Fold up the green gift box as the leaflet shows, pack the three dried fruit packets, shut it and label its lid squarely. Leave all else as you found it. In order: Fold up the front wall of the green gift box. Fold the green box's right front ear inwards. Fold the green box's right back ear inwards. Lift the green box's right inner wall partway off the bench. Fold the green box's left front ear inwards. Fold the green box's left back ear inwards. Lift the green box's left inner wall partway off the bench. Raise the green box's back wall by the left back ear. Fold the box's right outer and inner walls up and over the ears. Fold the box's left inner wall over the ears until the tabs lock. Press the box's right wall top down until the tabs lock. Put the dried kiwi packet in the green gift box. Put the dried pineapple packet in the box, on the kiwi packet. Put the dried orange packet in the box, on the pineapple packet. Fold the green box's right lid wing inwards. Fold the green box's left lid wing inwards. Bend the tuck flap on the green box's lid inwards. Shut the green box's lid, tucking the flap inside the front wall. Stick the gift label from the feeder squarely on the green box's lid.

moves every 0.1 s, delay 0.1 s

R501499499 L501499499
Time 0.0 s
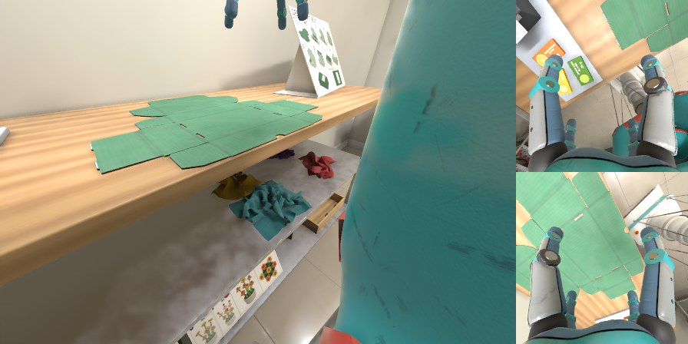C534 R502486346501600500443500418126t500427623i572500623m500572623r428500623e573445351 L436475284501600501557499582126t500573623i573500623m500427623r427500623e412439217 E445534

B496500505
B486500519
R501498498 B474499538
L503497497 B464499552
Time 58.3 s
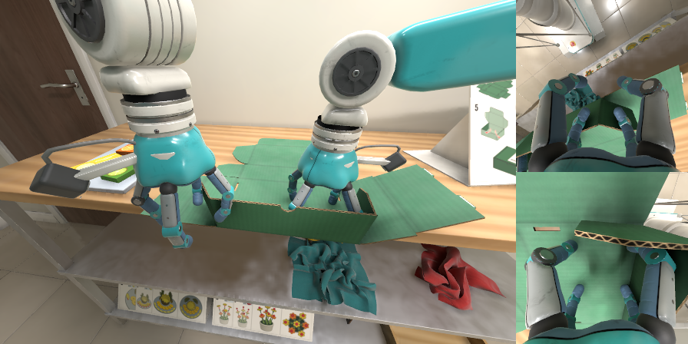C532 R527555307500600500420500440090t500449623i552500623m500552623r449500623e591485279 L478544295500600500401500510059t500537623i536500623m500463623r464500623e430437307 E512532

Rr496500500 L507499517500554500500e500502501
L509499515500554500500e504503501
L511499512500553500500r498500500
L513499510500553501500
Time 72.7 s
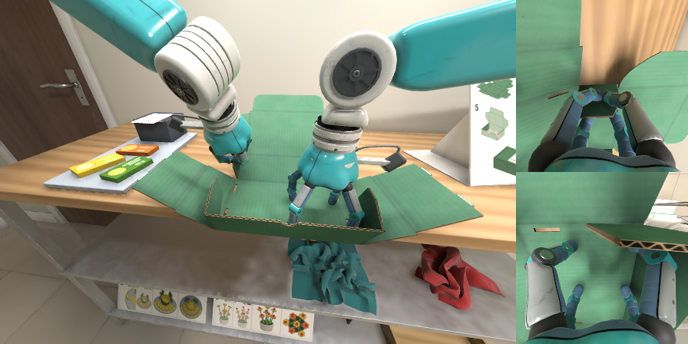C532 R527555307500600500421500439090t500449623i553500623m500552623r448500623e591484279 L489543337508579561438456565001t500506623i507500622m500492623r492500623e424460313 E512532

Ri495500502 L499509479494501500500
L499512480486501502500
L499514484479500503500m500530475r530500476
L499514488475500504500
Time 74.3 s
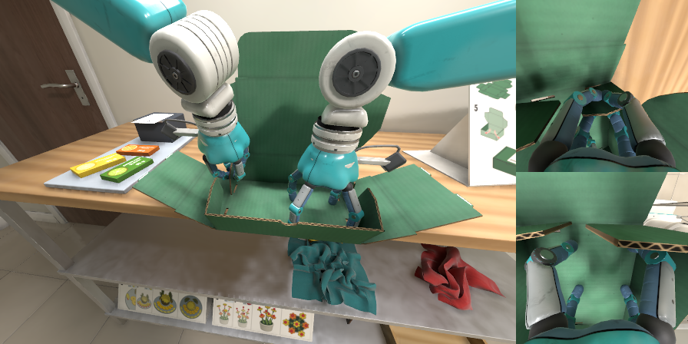C532 R527555307500600500421500439090t500449623i552500623m500552623r448500623e591485279 L488547326506591542439470573001t500506623i507500622m500492623r493500622e424459313 E512532

hold
Ri496500501 L501507500498501501500
hold
Rr502500501
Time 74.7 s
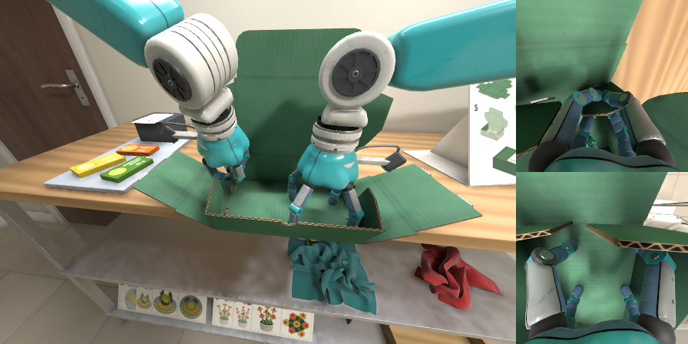C532 R527555307500600500421500439090t500449623i552500623m500552623r447500623e591485279 L488547326506590543439469573001t500506623i506500622m500492623r493500622e424460313 E512532

hold
R501503500t500495500i500500501m500504500r497500501
R501484499t500488500i510500501m500512500r487500500
R501461499501500501500t500479500i522500500m500520500r476500499
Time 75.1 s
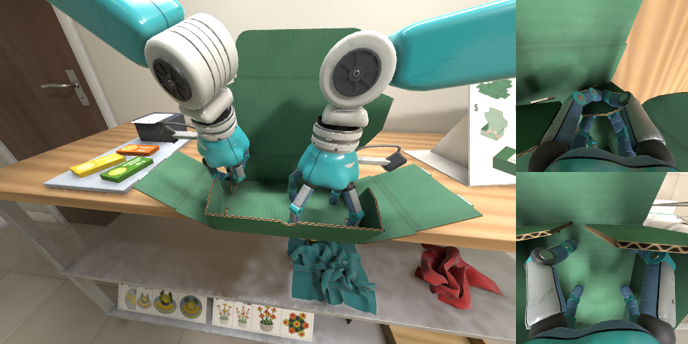C532 R527553306500600499420500440100t500443623i554500624m500556623r444500624e592483279 L488547326506590543439470573001t500506623i506500622m500492623r493500622e424460313 E512532

R501446500501499500500t500484500r482500499 L500507500
R503448499500499500500t500491500i511500499r492500499
R510461497500499502500t500498500i502500499r501500500
R521477494500500504500
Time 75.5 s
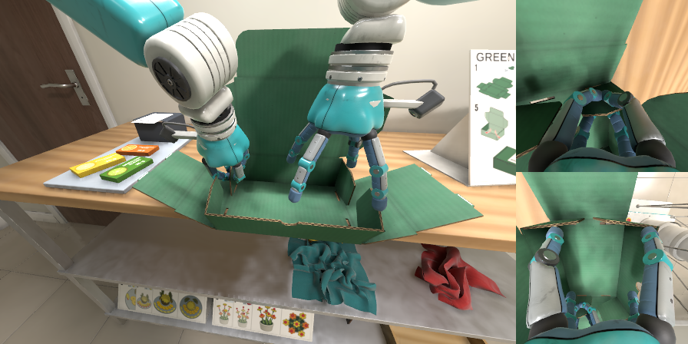C532 R529532305499600501421499438126t500427623i573500623m500573623r427500623e597472278 L488547326507590543439470573001t500506623i507500622m500492623r493500622e424460313 E512532

R536491489500500506500
R547501486500500509500
R552505485501500510500e556503459
R553505484501500510500
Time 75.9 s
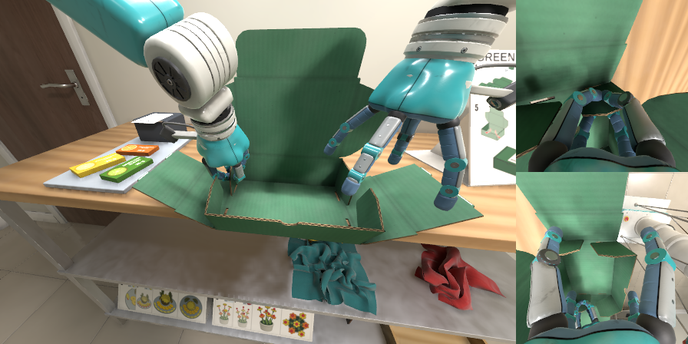C532 R547531300487599502422491439126t500427623i572500623m500573623r428500623e618472265 L488547326506590543439470573001t500506623i506500622m500492623r493500622e424460313 E512532

R552504484501500509500
R552505484501500509500
R553506485501500510500
R553505485501500510500
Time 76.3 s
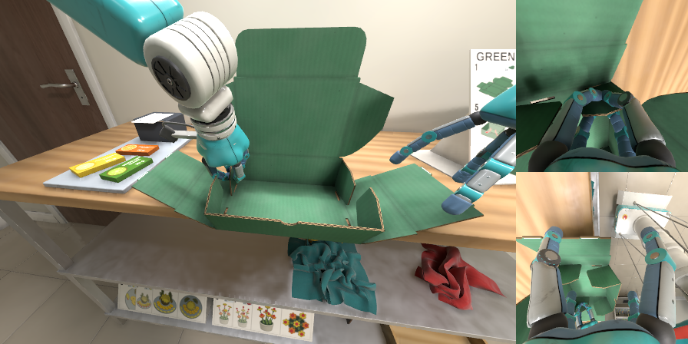C532 R570533292472596504424481438126t500427623i572500623m500573623r428500623e637472241 L488547326506590543439470573001t500506623i507500622m500492623r493500622e424460313 E512532

R551505485501500509500
R547506487501500508500
R536509490
R524515494500500500500e503498486
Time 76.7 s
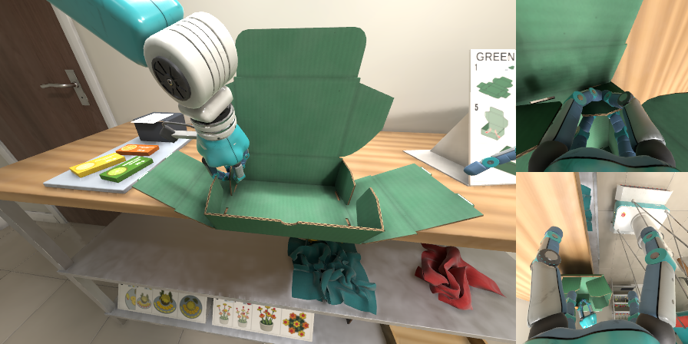C532 R589536286462592505426473438126t500427623i573500623m500573623r428500623e643469222 L488547326506590543439469573001t500506623i507500622m500492623r493500622e424460313 E512532

R513526498499500494500e499505502
R506534500499500490500
R501529500499500492500
R497519501499500495500
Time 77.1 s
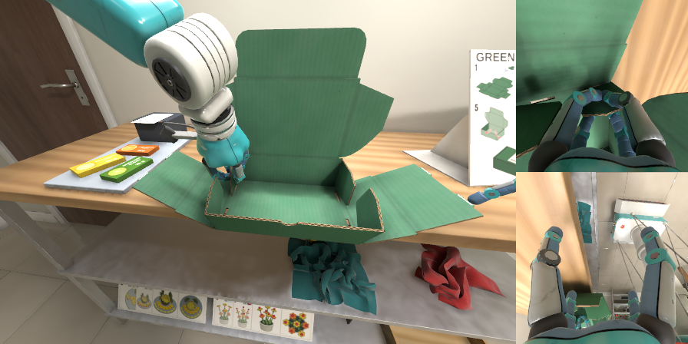C532 R593549285471596504424480438126t500427623i573500623m500573623r428500623e643473224 L488547326506590543439470573001t500506623i507500622m500492623r493500622e424460313 E512532

R488509502
R479501503500500502500
R477491503501500512500
R478483503502500520500
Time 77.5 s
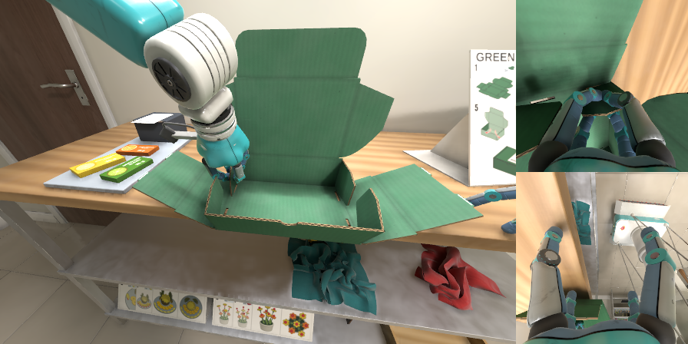C532 R586550286466594504425476438126t500427623i572500623m500573623r428500623e642477227 L488547326507590543439470573001t500506623i507500622m500492623r493500622e424460313 E512532

R478477503503500518500
R476474504503500511500
R473481507507500499500
R471491508512502489500
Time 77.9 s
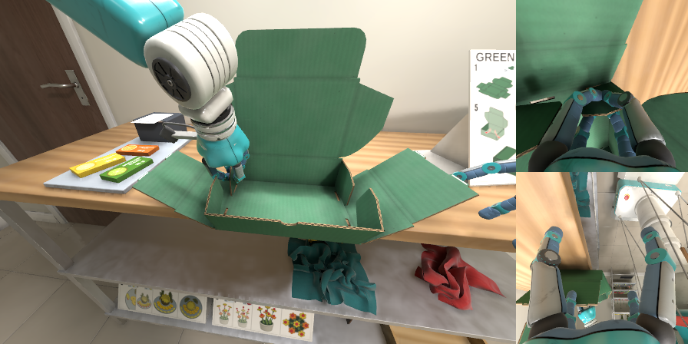C532 R575540288452587510430469436126t500427623i573500623m500573623r428500623e642476227 L488547326506590543439469573001t500506623i507500622m500492623r493500622e424460313 E512532

R471498505513506486500
R471502501512510487500r499500500
R470506495510517490500
R470509492508523493500
